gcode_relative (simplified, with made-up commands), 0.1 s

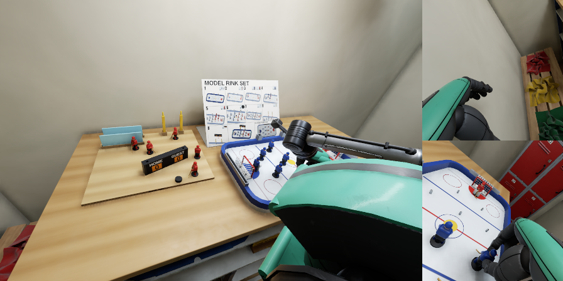R 146 -607 73, -8 -18 -98, -45 -87 19, 3, tips 16 33 124, 16 58 125, 6 45 63, -10 43 56, -22 42 50. L 314 463 233, 0 0 -100, -100 0 0, 96, tips 15 12 123, 21 -106 124, 4 -106 125, -13 -107 122, -28 -104 102. Base. Head -46 29. Camera 126 -65 439, 54 -63 -56, -71 -70 10

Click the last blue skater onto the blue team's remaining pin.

T1 G91 G1 X0.0 Y0.0 Z-3.2 A0.0 B0.0 C0.0 S0.0
